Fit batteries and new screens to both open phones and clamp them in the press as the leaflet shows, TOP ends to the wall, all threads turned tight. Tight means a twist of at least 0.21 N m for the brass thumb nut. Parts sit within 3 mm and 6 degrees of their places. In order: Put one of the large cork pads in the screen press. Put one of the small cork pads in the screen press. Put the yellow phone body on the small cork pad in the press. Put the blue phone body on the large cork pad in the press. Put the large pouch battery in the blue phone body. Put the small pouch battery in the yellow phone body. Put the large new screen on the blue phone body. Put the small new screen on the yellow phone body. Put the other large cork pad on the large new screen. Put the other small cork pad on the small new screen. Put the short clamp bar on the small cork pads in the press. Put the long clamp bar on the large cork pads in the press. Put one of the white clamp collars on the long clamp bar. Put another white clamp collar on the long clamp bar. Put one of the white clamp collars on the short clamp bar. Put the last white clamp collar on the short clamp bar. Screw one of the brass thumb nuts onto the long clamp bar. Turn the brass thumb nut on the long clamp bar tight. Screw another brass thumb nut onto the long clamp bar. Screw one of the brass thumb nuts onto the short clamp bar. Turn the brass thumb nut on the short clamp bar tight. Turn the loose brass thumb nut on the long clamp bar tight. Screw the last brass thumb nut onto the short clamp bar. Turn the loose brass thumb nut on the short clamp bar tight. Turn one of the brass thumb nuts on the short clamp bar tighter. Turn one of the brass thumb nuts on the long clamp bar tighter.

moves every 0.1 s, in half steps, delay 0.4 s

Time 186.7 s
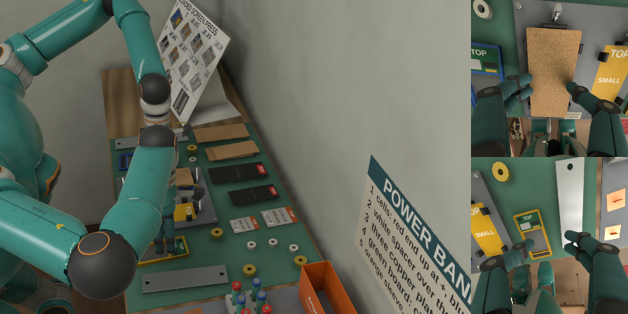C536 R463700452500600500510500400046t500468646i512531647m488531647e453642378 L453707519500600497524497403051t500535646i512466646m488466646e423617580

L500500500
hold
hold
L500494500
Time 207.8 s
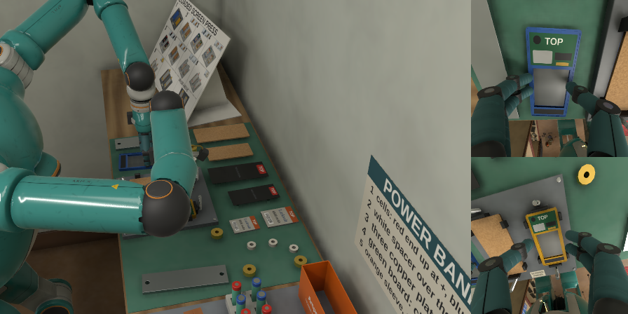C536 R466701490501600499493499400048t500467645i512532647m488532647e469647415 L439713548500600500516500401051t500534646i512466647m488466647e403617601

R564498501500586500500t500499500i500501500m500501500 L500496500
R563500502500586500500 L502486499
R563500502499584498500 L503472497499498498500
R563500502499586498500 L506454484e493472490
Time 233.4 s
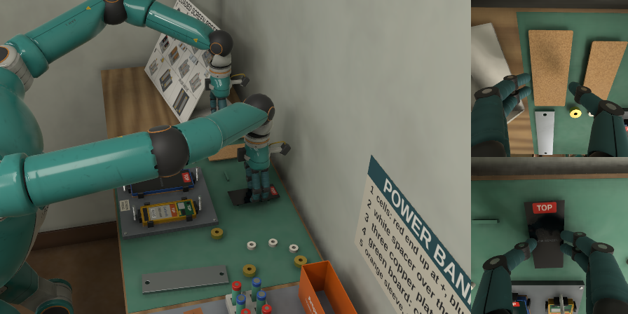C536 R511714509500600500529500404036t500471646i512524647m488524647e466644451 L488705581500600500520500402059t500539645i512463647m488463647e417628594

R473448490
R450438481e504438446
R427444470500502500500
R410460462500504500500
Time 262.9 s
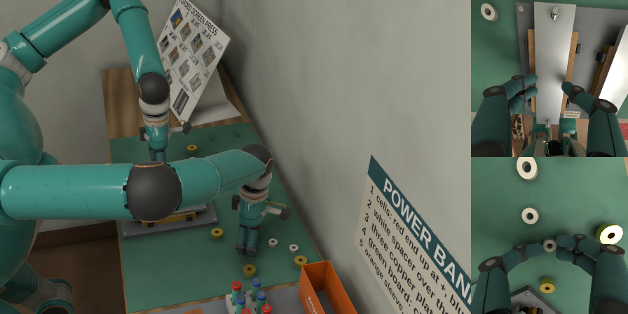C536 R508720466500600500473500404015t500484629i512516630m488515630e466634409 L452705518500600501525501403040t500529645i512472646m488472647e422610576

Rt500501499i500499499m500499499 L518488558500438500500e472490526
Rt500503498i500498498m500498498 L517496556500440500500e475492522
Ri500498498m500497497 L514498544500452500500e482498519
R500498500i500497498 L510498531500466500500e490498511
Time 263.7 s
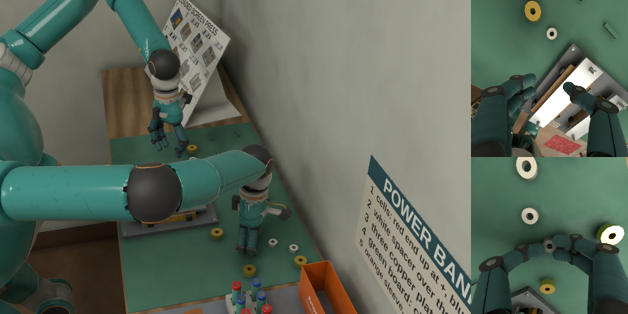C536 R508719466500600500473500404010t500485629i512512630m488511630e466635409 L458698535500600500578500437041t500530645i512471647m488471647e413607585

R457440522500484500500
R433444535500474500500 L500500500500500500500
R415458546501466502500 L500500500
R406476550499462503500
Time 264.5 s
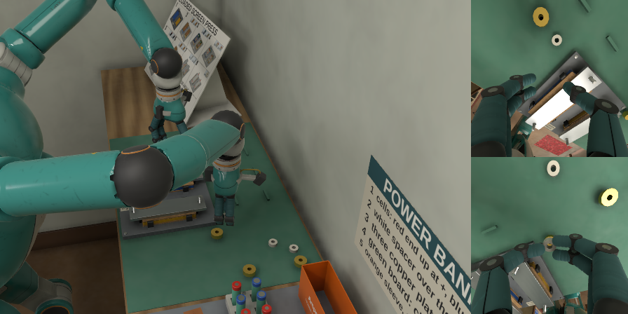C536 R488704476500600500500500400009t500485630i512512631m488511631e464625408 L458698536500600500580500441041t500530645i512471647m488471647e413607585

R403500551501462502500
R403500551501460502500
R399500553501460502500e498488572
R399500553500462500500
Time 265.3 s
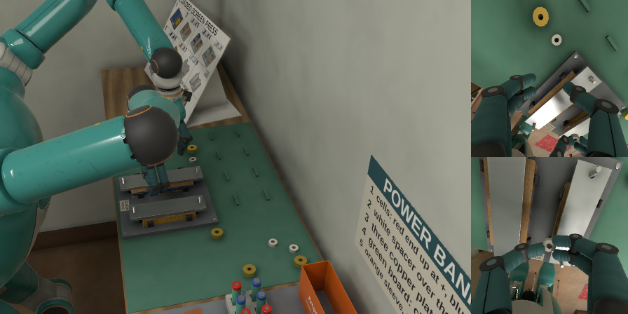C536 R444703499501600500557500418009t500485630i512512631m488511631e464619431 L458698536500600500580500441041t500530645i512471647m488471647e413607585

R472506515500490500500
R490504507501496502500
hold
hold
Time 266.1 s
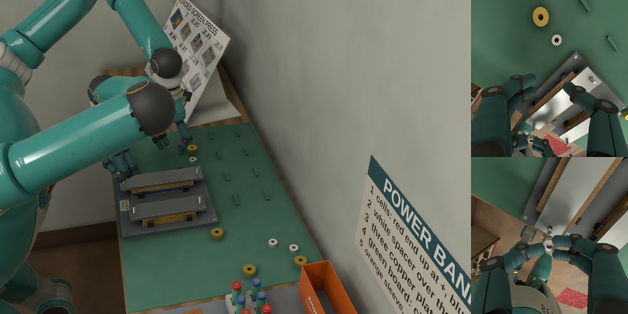C536 R427704509500600500575500433009t500485630i512512631m488511631e461619447 L458698536500600500580500441041t500530645i512471647m488471647e413607585

Lt500534503i500466502m500466502
Lt500536498i500466499m500466499
Lt500526496i500474496m500474496
Lt500515496
Lt500506498i500493498m500493498
hold
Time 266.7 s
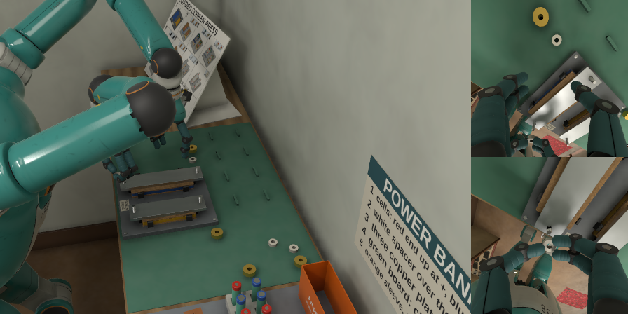C536 R427704509500600500575500433009t500485630i512512631m488511631e461619447 L458698536500600500580500441092t500556650i512446650m488446650e413607585

Lt500500499
R505500506
R510500513
R512502512
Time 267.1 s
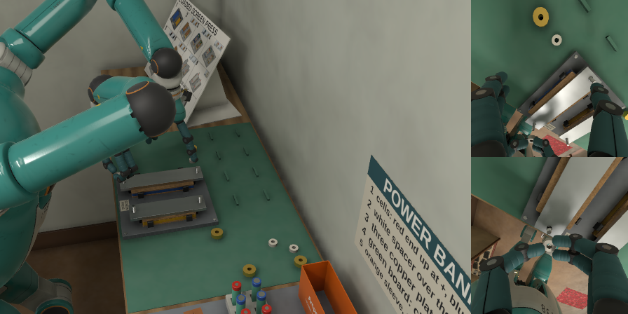C536 R427704508500600500575500433009t500485630i512512631m488511631e461619447 L458698536500600500580500441126t500575646i512427647m488427647e413607585

R509504511
R505506506
R501506502
R500508500 Lt500500501
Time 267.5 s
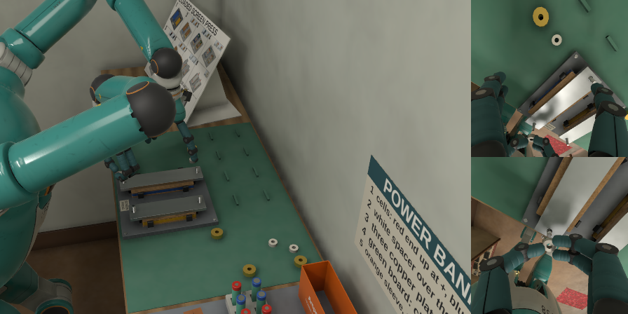C536 R428704510500600500575500433009t500485630i512512631m488511631e462620447 L458698536500600500580500441126t500575645i512426647m488426647e413607585

R500508500
R500508500
R500508500
R500506500
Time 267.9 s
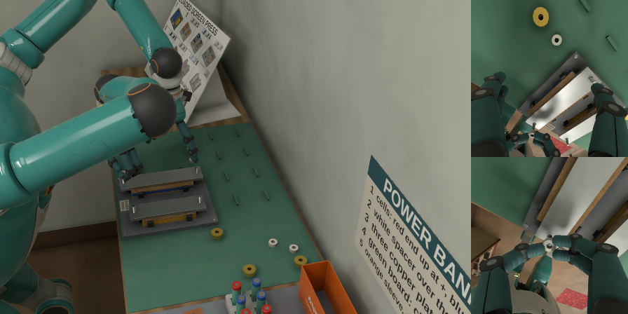C536 R429705511500600500575500433009t500485630i512512631m488511631e462621448 L458698536500600500580500441126t500575645i512426647m488426647e413607585

hold
hold
hold
R500506500e497496503 Lt500491500i500509500m500509500
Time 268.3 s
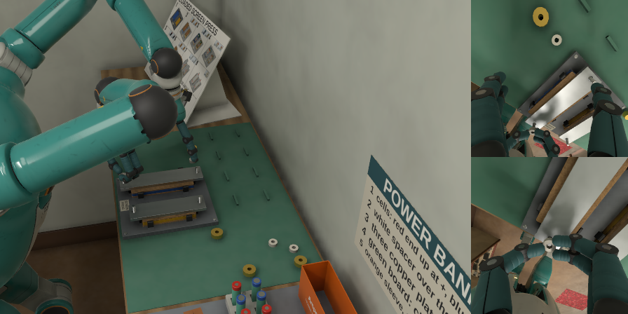C536 R429707511500600500575500433009t500485630i512512631m488511631e462622449 L458698536500600500580500441126t500575646i512426647m488426647e413607585

R500512500 L501500502t500488500i500512500m500512500
R500512500 L502500504t500490499i500511500m500511500
R500510500t500504497i500497498m500497498 L504498505500498500500t500492499i500511499m500511499
R500506500t500501499i500499499m500499499 L506500504t500493500i500511500m500511500
Rt500499500i500501500m500501500 L507500506t500494500i500511500m500511500
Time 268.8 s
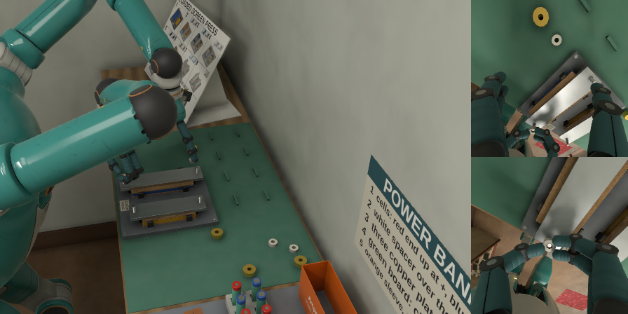C536 R429708511500600500575500433009t500485630i512512631m488511631e462622449 L458699536500600500580500441122t500570647i512431647m488431647e413607585

Rt500498500i500502500m500502500 L508500507500498500500t500494500i500512500m500512500
R500494500t500496500i500504500m500504500 L509500509t500493499i500512496m500512496
R505484497t500497500i500505500m500505500 L511500510500498500500t500493500i500512492m500512492
R515474493500504500500 L512500512500496500500t500492500i500513485m500513485
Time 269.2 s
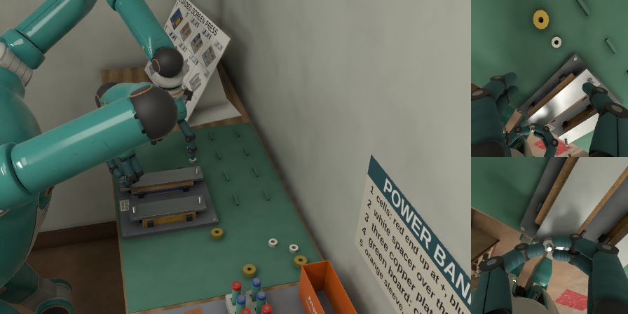C536 R429710511500600500575500433010t500485629i512512631m488511630e462623450 L459698537500600500581500441096t500559646i512445647m488445647e413607586

R540470482500514500500i500502500 L515500513t500491497i500511487m500511487
R569472468500524500500t500498500i500503500m500504500 L515502513500496500500t500491494i500510492m500510492
R590484456500532500500t500497500i500504500m500504500 L517502514t500491490i500510497m500510497
R603494451500536500500i500503500e510502425 L518504516500496500500t500487486i500506499m500506499
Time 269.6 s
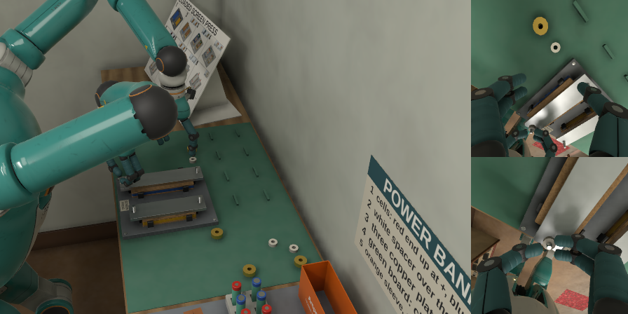C536 R430707511500600500574500433017t500482629i512516631m488515631e462621447 L462698539500600500582500443073t500551646i512461641m488461641e413608586

R606500449498538501500e506502431 L518508516500496500500t500489490i500505500m500505500
R607500451500538500500 L516510517502496499500t500491494i500504500m500504500
R607500451500536500500 L515514513502496499500t500494498
R608500448499538498500 L514518511500496500500t500495499
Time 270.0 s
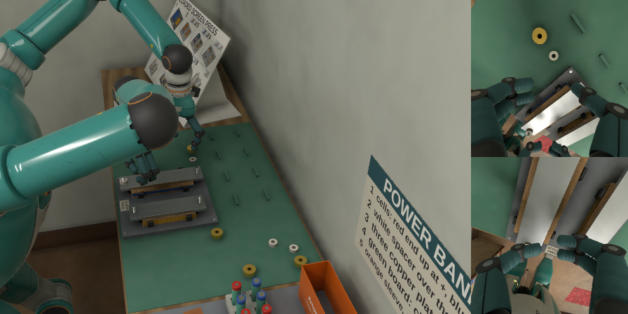C536 R446703504500600500560501420023t500479629i512519631m488519631e464621432 L465699542500600500583500445047t500539638i512474631m488474631e414610587

R606500449499538498500 L511518510t500494500
R605500451500538500500 L509518509500498500500t500495500
R607500451500538500500e501510482 L507518506t500497500
R606500449500536500500 L504516505t500500499i500502500m500502500
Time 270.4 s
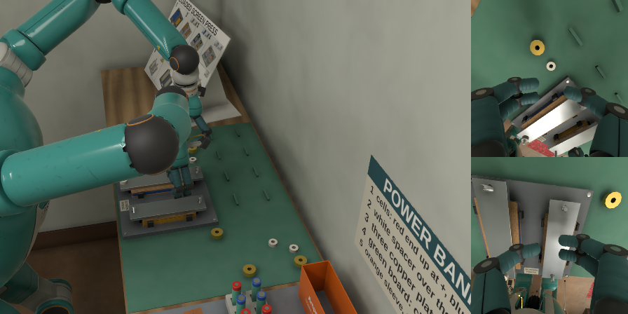C536 R470703492499600500534501406025t500479629i512520631m488520631e465623419 L469701546500600500585500448031t500527629i512479630m488479630e415612587

R605500451499536498500 L502514504t500498499i500503499m500503499e505502496
R605504451499536498500 L503512501t500499500i500500501m500500501
R594520455499534498500 L503512501i500499500m500499500
R577534462500528500500 L501512502t500500501
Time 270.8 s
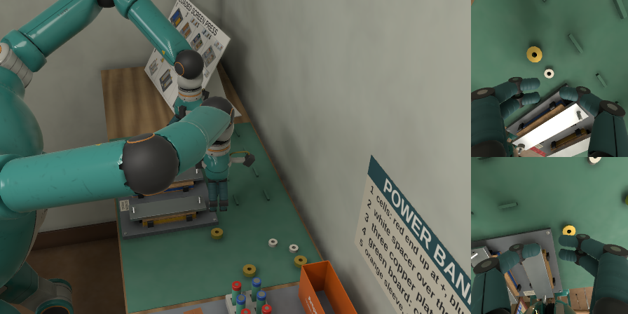C536 R494703481499600500505500400025t500479629i512520631m488520631e465626414 L471705547500600500586500449026t500522629i512479630m488479630e417615587

R549538477500518500500 L500510500
R524534491499508498500
R510518498 L498504501
R502506499
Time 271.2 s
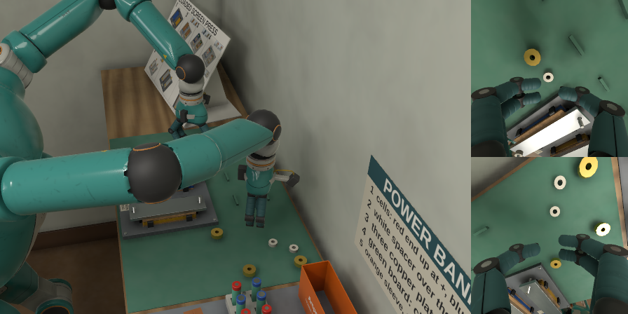C536 R516706471499600500479500402025t500479629i512520631m488520631e467633416 L471708548500600500586500449024t500521629i512480631m488480631e418615586

L500502500
hold
hold
hold
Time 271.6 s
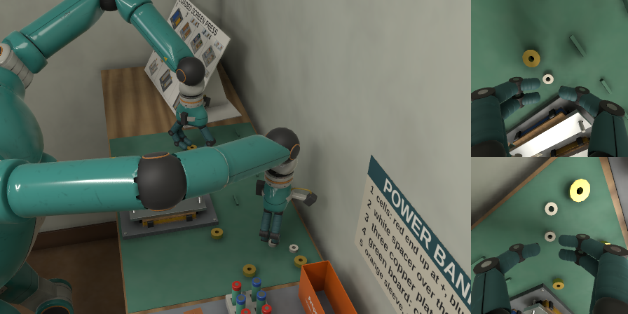C536 R521711469500600500473500404025t500479629i512520631m488520631e468636418 L471710548500600500586500449025t500521630i512480630m488480630e418616586

R498508501 L500510500
R498520501 L499522498
R500530500 L498530501
R502532499 L498532501
R500526500 L500526500
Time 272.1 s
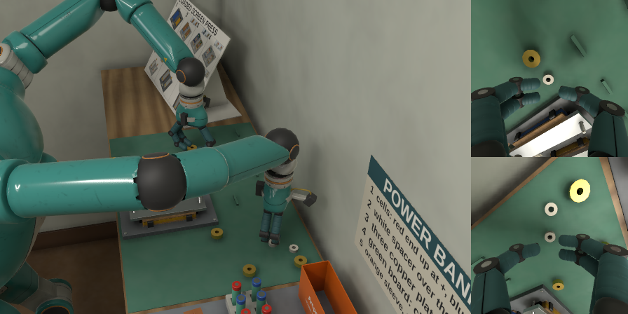C536 R521711469500600500473500404025t500479629i512520631m488520631e468636418 L471710548500600500586500449025t500521630i512480630m488480630e418616586

R500516500t500506500i500496500m500496500 L500518500t500495500i500504500m500504500
R500508500i500495500m500495500 L500510500i500505500m500505500
R500506500t500506500i500495500m500495500 L500506500t500495500
Ri500495500m500495500 Lt500497500i500505500m500505500
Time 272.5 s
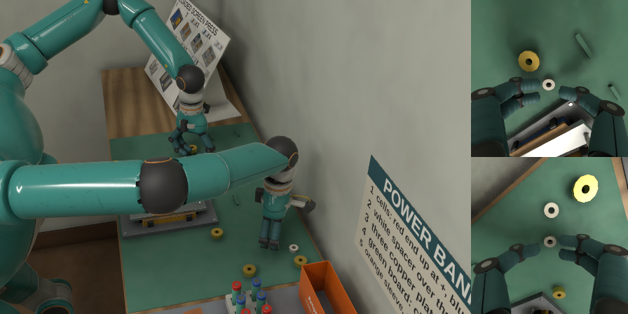C536 R521718469500600500473500404025t500479629i512520631m488520631e469639418 L471716548500600500586500449025t500521630i512480630m488480630e420619586

Rt500502500i500495500m500495500 Lt500498500i500505500m500505500
Rt500502500i500495500m500495500 Lt500497500i500505500m500505500
Rt500503500i500495500m500495500 Lt500497500i500505500m500505500
Rt500500499i500499499m500499499 Lt500500499i500500499m500501499
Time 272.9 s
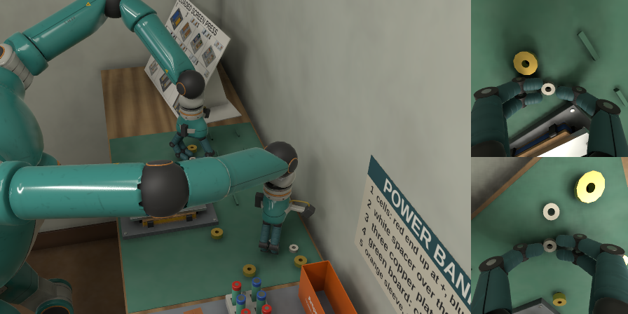C536 R521720469500600500474500404014t500485629i512516631m488516631e469640418 L471718548500600500586500449015t500516630i512484630m488484630e421620586

Rt500502498i500498498m500498498 Lt500498497i500502498m500502498
Rt500504497i500496497m500496497 Lt500496496i500503497m500503497
R500500500 L500500500t500496498
R500498500 L500498500i500504498m500504498
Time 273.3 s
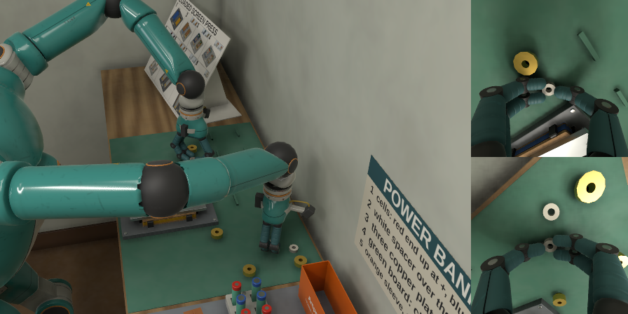C536 R521719469500600500473500404010t500485630i512512632m488512632e469640418 L471718548500600500586500449010t500515630i512488631m488488631e421620586

R500494500 L500494500
R500484500 L500484500t500496498
R496472500 L500472496
R479456503500492500500 L501454482500502500500
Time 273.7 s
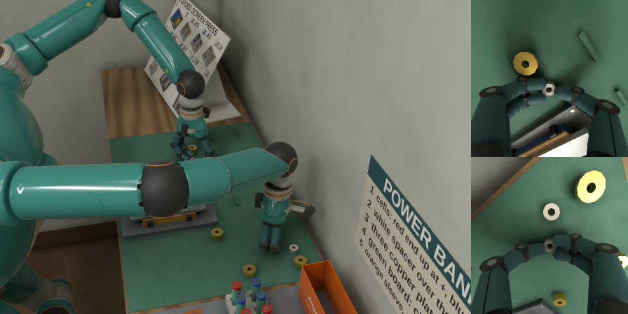C536 R521719469500600500474500404010t500485629i512512631m488512631e469640418 L471718548500600500586500449010t500515628i512488630m488488630e421620586

R460444505500484500500e489456476 L503438463500504500500
R434444510500474500500e485450467 L506440436500510500500
R414456513500466500500e484456461 L508454413500514500500
R404474516500460500500e481464465 L509476410500514500500
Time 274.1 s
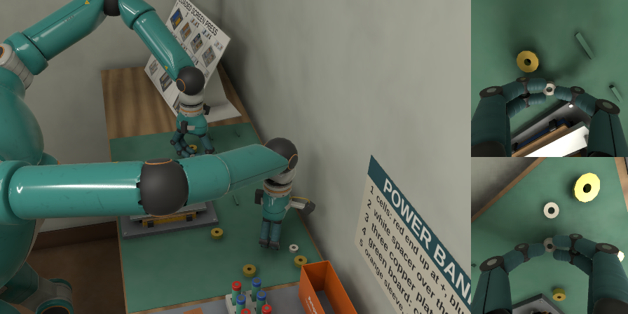C536 R520715469500600500474500403010t500485629i512512631m488512631e468636416 L471714547500600500586500449010t500515629i512488630m488488630e419617586

R402484517500458500500 L509492419500512500500
R398498514499458503500 L504506447500508500500e522504461
R400494517500460500500 L504502470500506500500e511496475
R396500517498460501500 L500504487498502501500
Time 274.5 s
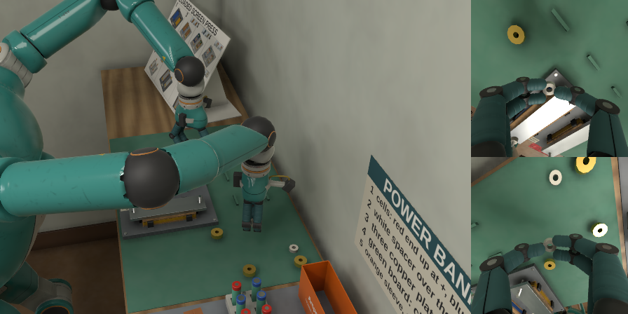C536 R504704471501600500496500400010t500485629i512512631m488512631e464626409 L472701531500600500581500442010t500515629i512488630m488488630e423612576

R396500519499458503500
R400502517501458502500
R400502517500458500500
R397500516500460500500
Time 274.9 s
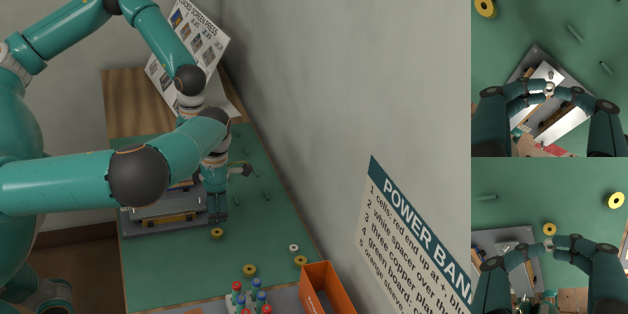C536 R481703475501600500528500404010t500485629i512512631m488512631e462622405 L473702521500600501578501437010t500515629i512488630m488488630e427612570

R399500516501460502500e501486530
R412500514499464503500
R426502512498470501500
R449504508500480500500
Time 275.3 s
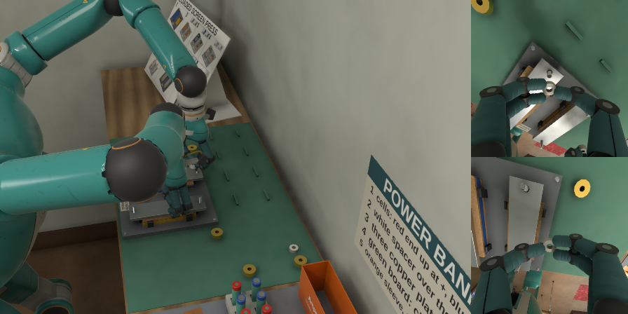C536 R458703478501600500557499418010t500485629i512512631m488512631e462621408 L473702521500600500578500437010t500515629i512488630m488488630e427613570

R474504505501488502500
R490504502
hold
R500500500
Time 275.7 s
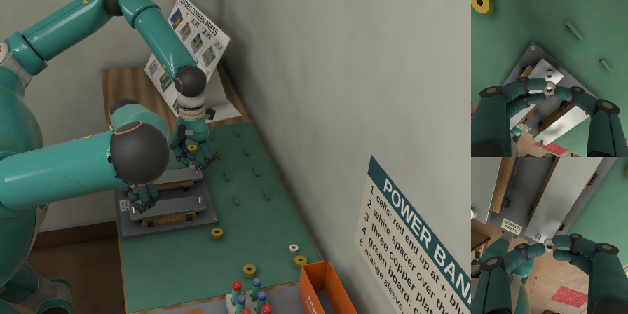C536 R440703481501600499576499435010t500485629i512512631m488512631e463619415 L473702521500600500578500437010t500515629i512488630m488488630e427613570

hold
L501500502
R505500506 L505502506501500497500
R509502514 L508502512502500495500
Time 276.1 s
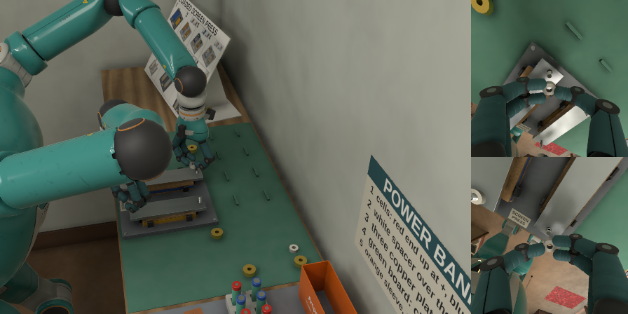C536 R438704481500600500578500437010t500485629i512512631m488512631e463619416 L473702521500600500578500437010t500515629i512488630m488488630e427613570

R509504514 L509504514
R507504510 L508504512501500497500
R504506505 L505506506
R501508502 L501506502
R500508500 L500508500
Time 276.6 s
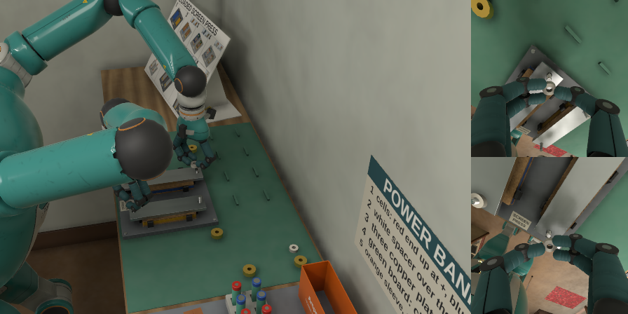C536 R439704483499600500578500437010t500485629i512512631m488512631e463620417 L474703522502600500578499437010t500515629i512488630m488488630e426613571

R500508500 L499508498
R500508500 L499508498
R500508500 L500508500
L500506500
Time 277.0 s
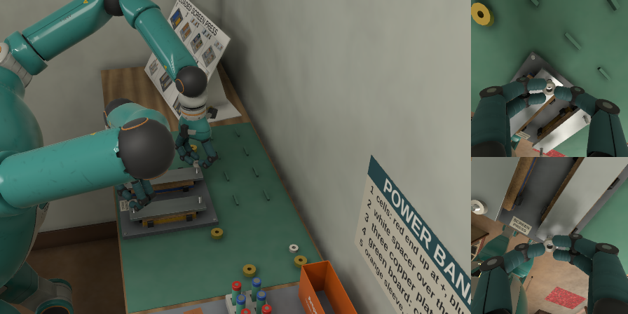C536 R440705484500600500578500437010t500485629i512512631m488512631e464621418 L475704524503600501578498437010t500515629i512488630m488488630e426613571

hold
R500500500
hold
hold
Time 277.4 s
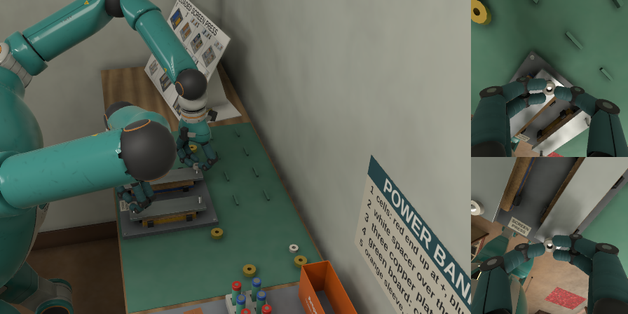C536 R440707484500600500578500437010t500485629i512512631m488512631e464622419 L475706524503600501578498437010t500515629i512488630m488488630e427614571

R500506500 L500508500
R500514500 L500514500
R500514500 L500512500
R500508500t500503498i500497498m500497498 L501508502t500497499i500503499m500503499
R500504500t500501499i500499499m500499499 L500506500t500499500i500501500m500501500
Rt500499500i500501500m500501500 Lt500501500i500499500m500499500
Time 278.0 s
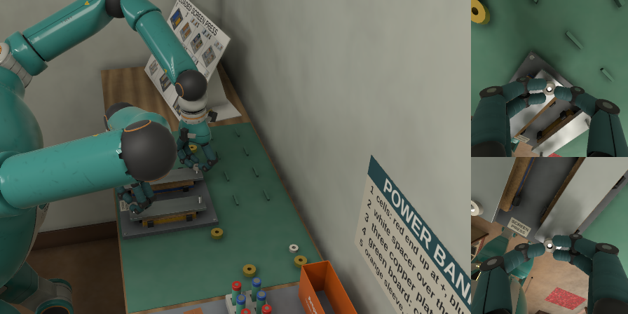C536 R440708484500600500578500437010t500485629i512512631m488512631e465622419 L475707524503600501578498437010t500515629i512488630m488488630e427615571

Rt500498500i500503500m500503500 L500498500t500502500i500497500m500497500
R500496500t500496500i500504500m500504500e496490502 L501494502t500504500i500496500m500496500
R502486499500504500500t500497500i500504500m500504500 L501486502500498500500t500503500i500496500m500496500
R508476498500510500500i500503500 L498478505500490500500i500497500m500497500
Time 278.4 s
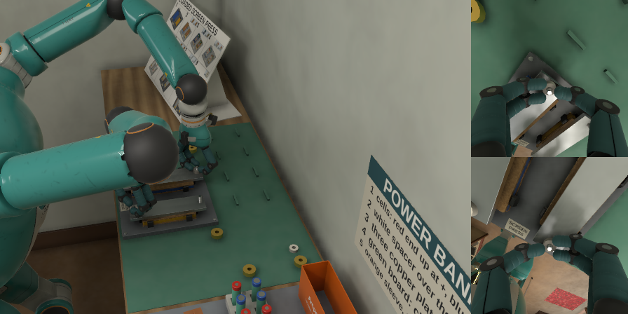C536 R440710484500600500578500437010t500485629i512512630m488512630e465623419 L475709524503600501578498437010t500515629i512488630m488488630e428616571

R528472494500524500500 L497484517500464500500
R548474489500542500500t500497500i500504500m500504500 L495496531500438500500t500503500i500496500m500496500e486478504
R566482485500560500500i500504500m500504500 L495500542501418502500t500507500i500492500m500492500
R574490484500570500500 L493500547501408502500
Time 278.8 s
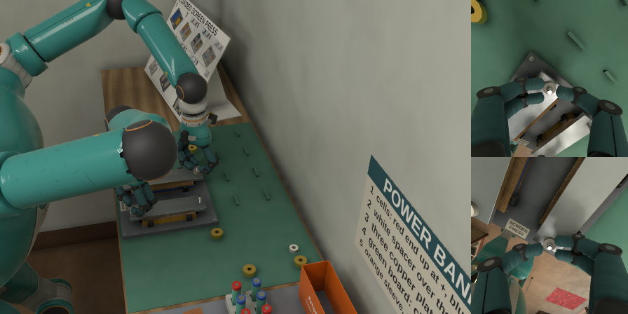C536 R440708484500600500577500436017t500482629i512516631m488516630e464621418 L475706524503600501579498439017t500518629i512484630m488484630e427614571

R578496482500572500500e494500472 L492500550498404501500
R579498481500572500500e494498477 L491500548498404501500e480496529
R578498482500572500500e496502482 L491500548498404501500e482508537
R579500481500574500500e499504487 L492502550501402502500e482510537
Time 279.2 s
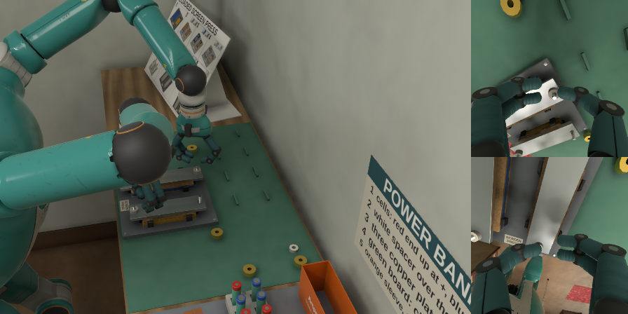C536 R452703482500600500548500412023t500479629i512519631m488519631e462620411 L474705531502600502599499485027t500523629i512479630m488479630e423610573

R579500481500574500500e499504494 L492500550500404500500e480510538
R579500481500574500500e501504497 L491502548500402500500e479508536
R578500482500572500500 L491506548498402501500e479512536
R578500484500572500500 L493508547498406501500e479510532
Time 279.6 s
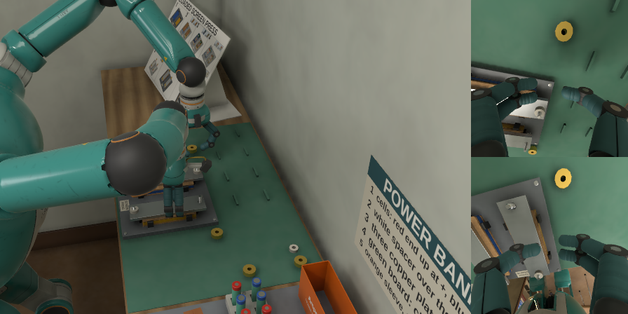C536 R469702478499600500494500400024t500479629i512520631m488520631e461620406 L472705542500600501583499555033t500526629i512476630m488476630e419610580

R578502482500574500500 L493512543500414500500e481514531
R578500482499572498500 L494514536502428499500e488512521
R578500484499572498500 L496518524500452500500
R578500482500574500500 L497518512500474500500
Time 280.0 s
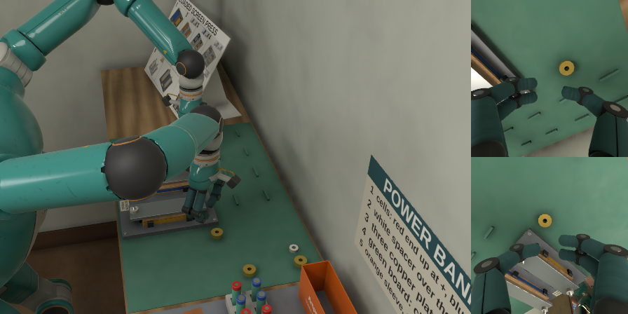C536 R487702474499600500441500419024t500479629i512520631m488520631e462622407 L470706553499600500524500597033t500526629i512476630m488475630e414613588

R579500481500572500500 L500510504
R578502482500572500500 L501504502500498500500
R576504483500572500500
R576510483500570500500
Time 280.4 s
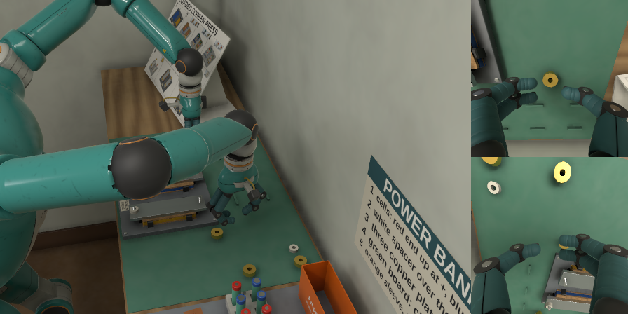C536 R504703470500600500407500464024t500479629i512520631m488520631e464624411 L469709560500600500477500597033t500526629i512476630m488475630e413615592

R568522484500562500500
R555534486499550498500
R535534490499534498500
R518528496500516500500
